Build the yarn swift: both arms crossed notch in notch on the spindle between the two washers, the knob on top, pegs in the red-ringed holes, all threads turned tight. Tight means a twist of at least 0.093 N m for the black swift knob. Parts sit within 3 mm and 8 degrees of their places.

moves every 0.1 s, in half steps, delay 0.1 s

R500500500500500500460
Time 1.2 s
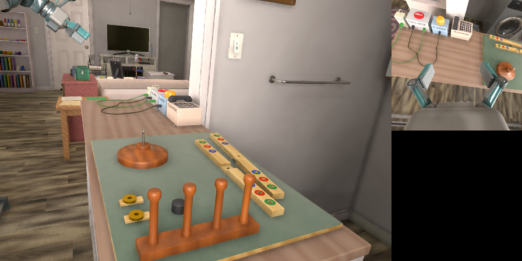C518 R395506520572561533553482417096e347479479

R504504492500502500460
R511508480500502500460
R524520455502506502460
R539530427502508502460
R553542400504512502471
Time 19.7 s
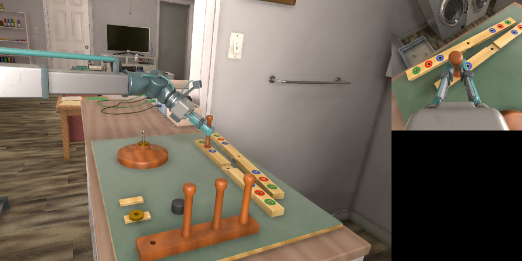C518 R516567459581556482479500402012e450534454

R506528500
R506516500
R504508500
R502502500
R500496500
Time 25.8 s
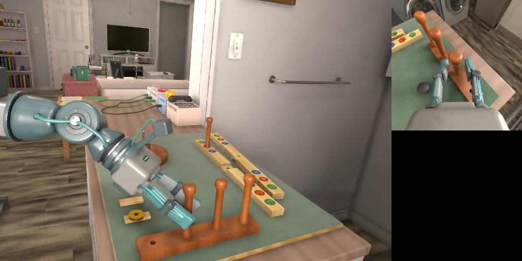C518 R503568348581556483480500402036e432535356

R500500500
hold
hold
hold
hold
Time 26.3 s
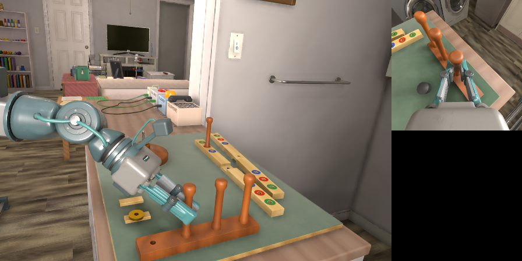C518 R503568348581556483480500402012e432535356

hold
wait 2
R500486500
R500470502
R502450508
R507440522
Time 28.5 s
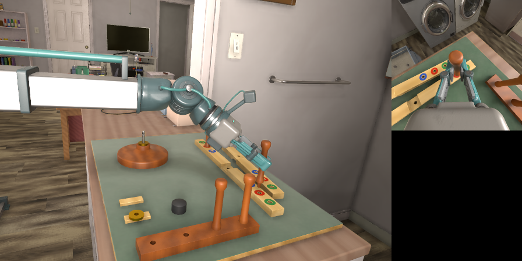C518 R544561389581556485482500402012e474529391

hold
R500502500
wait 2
R502508500
R502518502
R502524502
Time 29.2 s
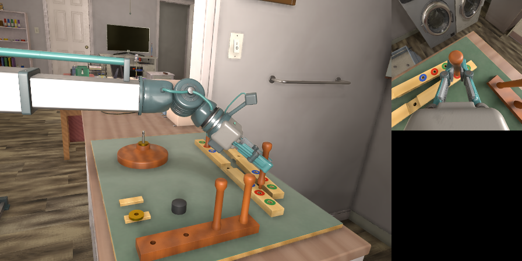C518 R545562389582556485482500402012e474530391

R500528502
R500528500
R500530500
R504534500
R506538498
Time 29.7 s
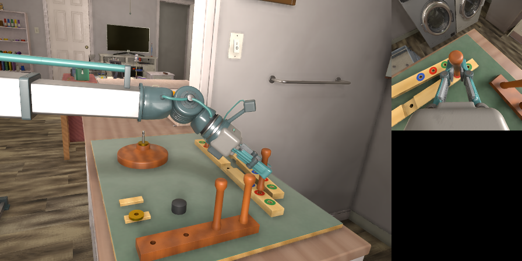C518 R545566389582555485482500402012e474534392

R508534498
hold
R506520500
R504512500
R502504500
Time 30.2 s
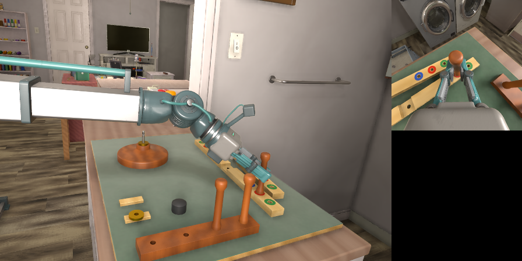C518 R545568389582555485482500402012e474536392

R500500500
R500498500
hold
hold
hold
hold
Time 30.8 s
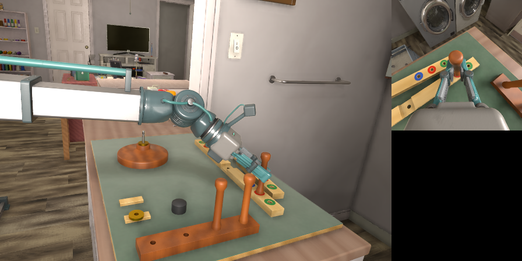C518 R545568389582556485482499402012e474535392

hold
R500498500
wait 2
R500506500
R502514498
R504520498
R506524498
hold
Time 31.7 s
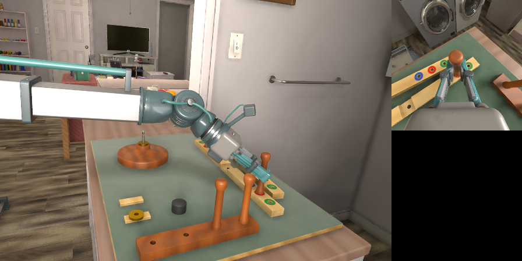C518 R545568389582556485482500402012e474535392

hold
R506518500500500502500
R504510500
R502502500
R500496500
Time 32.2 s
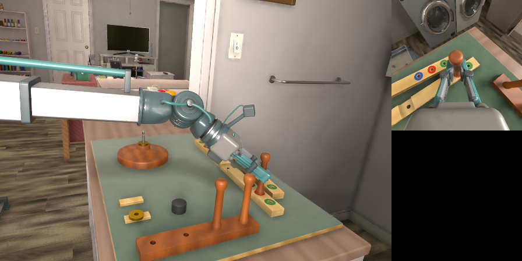C518 R545569389582555485482500402012e474536392

R498494500
hold
hold
hold
hold
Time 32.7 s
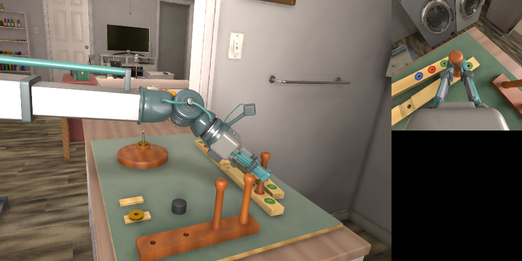C518 R545568389582556485482500402012e474535392

R500502500
R500504500500500500521
hold
hold
hold
hold
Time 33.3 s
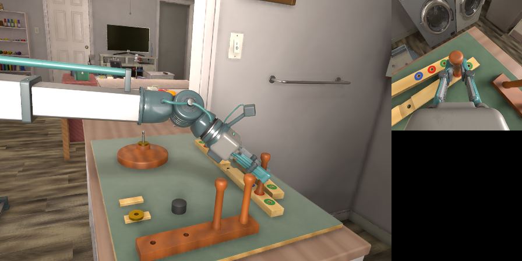C518 R545568389582556485482500402020e474535392

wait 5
R500502500
hold
hold
R490496502
R476488505
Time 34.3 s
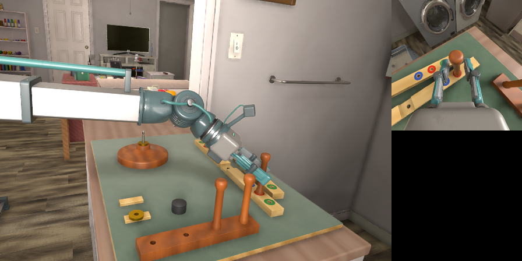C518 R545569389582556485482500402033e474535392

R454478510
R438472512500502500500
R439474518502510502500
R451480522502520504500
R469490529502532506500
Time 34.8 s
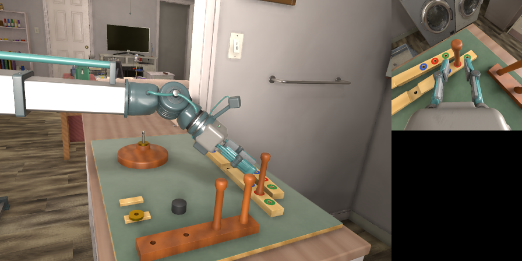C518 R535565392581556483480500402033e466532393

R483498535502540508510
R493502536502546510500
R499506538504548510500
R503506538504548510500
R505508540506548510500
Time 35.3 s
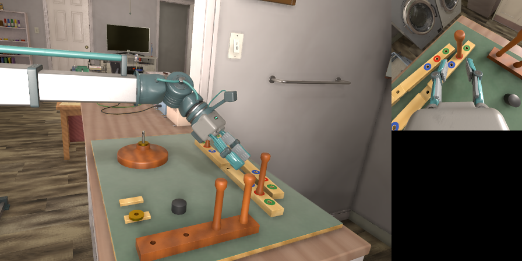C518 R532564398570561464454500411043e468529408

R505508538506548510500
R503508538506548510500
R503508538506550508500
R503508538506550508500
R505510540508550508500
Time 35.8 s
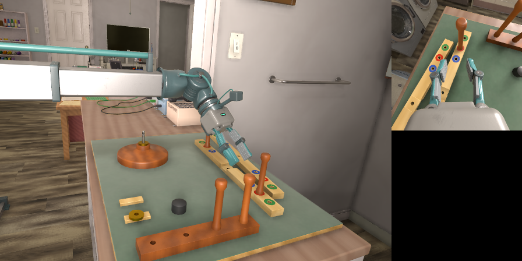C518 R533566406551567446428500431043e480528425

R503514540508548508500
R503520536508544506500
R503528532508538504500
R503532524506528504500
R503532516504518502500
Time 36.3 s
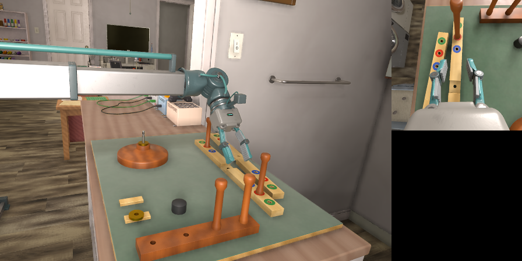C518 R534570413531572438410500456043e493528437

R500524508502510502500
hold
hold
hold
hold
R500510500
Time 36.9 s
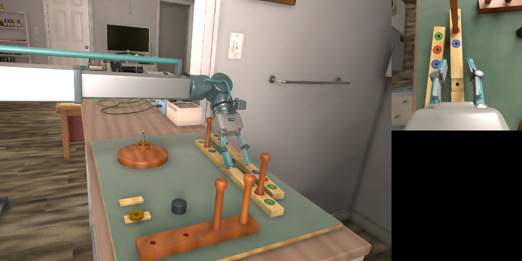C518 R534573414526573437408500462043e497531440

R500518500
R500528500
R500532500
R500532500
R500528500
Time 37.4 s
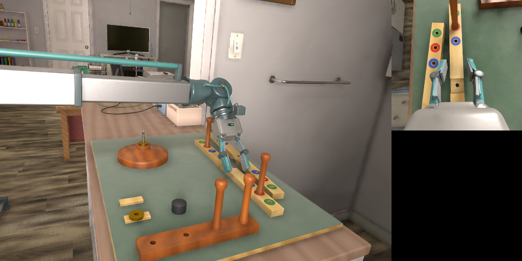C518 R534578414526573437408500462043e497534440

hold
R500510500
hold
R500502500500502500460
R500500500500502500460
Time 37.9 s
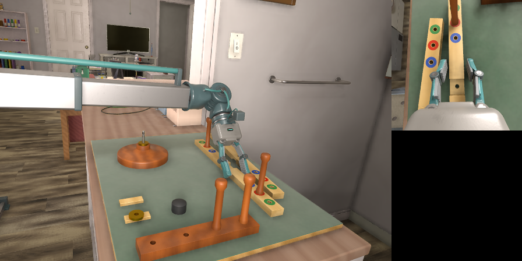C518 R534580414526573437408500462043e497537440

R500500500500500500460
R500500500500500500464
hold
hold
hold
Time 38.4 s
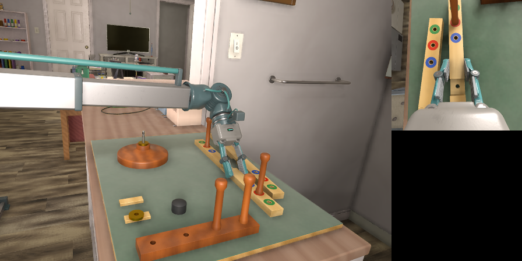C518 R534580414526573437407500462031e497537440

hold
R500486500
R498468500
R482442503
R460422507
R424416515500502500500
R395424520500504500500
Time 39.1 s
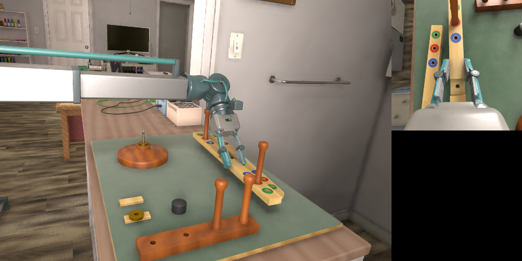C518 R531572415526573437407500462031e495531440

R371436525
R359448525500506500500
R355456527
R353458525500506500500
R353460525
